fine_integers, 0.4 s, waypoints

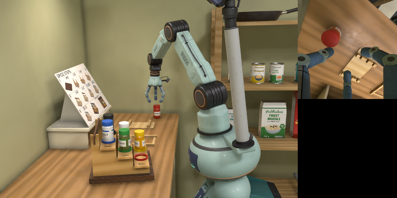R 157 -505 985, 1 1 -100, 20 98 1, 61, tips 0 -39 146, 33 19 147, -33 19 147. Base. Camera 428 1373 1445, -12 -97 -23, -99 13 -3
15671,-50479,98536,3191,31142,183,6082,0,-3875,14639,3298,1933,14653,-3310,1917,14677,0,0,0

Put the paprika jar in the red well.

14633,-55486,97903,3533,31198,41,6110,0,-3883,14636,3303,1945,14647,-3342,1959,14669,-15,7,-2
